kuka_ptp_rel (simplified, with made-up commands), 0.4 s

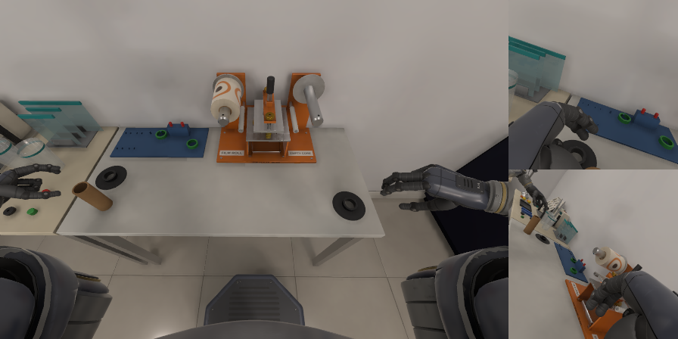R joints 97 38 -42 103 107 -113 -57, 313 -337 263, 24 41 -88, 44 77 47, 49, tips 15 15 125, 24 79 126, 6 79 125, -10 40 66, -21 39 59. L joints 80 46 -10 55 74 -94 -17, 400 585 196, 43 -71 -56, -88 -47 -9, 70, tips 15 -4 125, 24 -89 125, 6 -90 125, -10 -40 66, -21 -39 59. Torso joints 579. Base. Head 0 54. Camera 104 1 670, 58 0 -81, 0 -100 0

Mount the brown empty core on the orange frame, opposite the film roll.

R: GRIP(48.8)
L: PTP_REL {A1 -0.65, A2 -0.98, A3 -0.80, A4 -4.11, A5 -3.21, A6 2.67, A7 -1.16}
L: GRIP(70.8)
